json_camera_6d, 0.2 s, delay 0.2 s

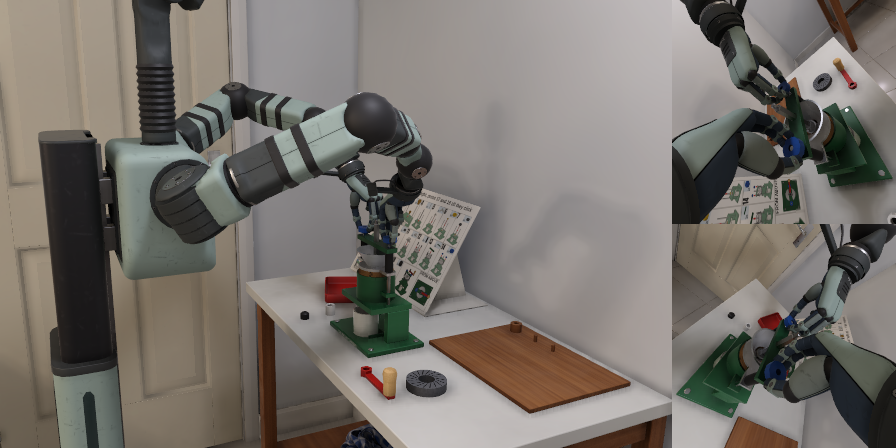R 115 27 1390, -1 97 24, -23 -23 94, 22, tips 13 22 104, 20 56 106, 5 57 105, -8 35 47. L 66 4 1495, 0 97 24, -74 -17 65, 22, tips 11 -22 104, 20 -57 105, 5 -56 105, -8 -34 48. Base. Camera 609, 0 -97 -24
{"right": {"position": [0.115, 0.027, 1.390], "rotation": [-0.973, 0.049, -0.227, -0.232, -0.232, 0.945], "gripper": 0.022, "thumb": [0.013, 0.022, 0.104], "index": [0.020, 0.056, 0.106], "middle": [0.005, 0.057, 0.105], "ring": [-0.008, 0.035, 0.047]}, "left": {"position": [0.066, 0.004, 1.495], "rotation": [-0.670, 0.179, -0.721, -0.743, -0.168, 0.648], "gripper": 0.022, "thumb": [0.011, -0.022, 0.104], "index": [0.020, -0.057, 0.105], "middle": [0.005, -0.056, 0.105], "ring": [-0.008, -0.034, 0.048]}, "base": [0.000, 0.000, 0.000]}

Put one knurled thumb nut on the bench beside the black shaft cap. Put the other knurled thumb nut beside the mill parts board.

{"right": {"position": [0.114, 0.028, 1.391], "rotation": [-0.407, 0.209, -0.889, -0.913, -0.106, 0.393], "gripper": 0.007, "thumb": [0.014, 0.036, 0.100], "index": [0.019, 0.049, 0.104], "middle": [0.005, 0.049, 0.103], "ring": [-0.008, 0.035, 0.047]}, "left": {"position": [0.065, 0.002, 1.493], "rotation": [0.188, 0.235, -0.954, -0.982, 0.042, -0.183], "gripper": 0.007, "thumb": [0.014, -0.036, 0.100], "index": [0.019, -0.050, 0.103], "middle": [0.005, -0.048, 0.102], "ring": [-0.009, -0.035, 0.047]}, "base": [0.000, 0.000, 0.000]}
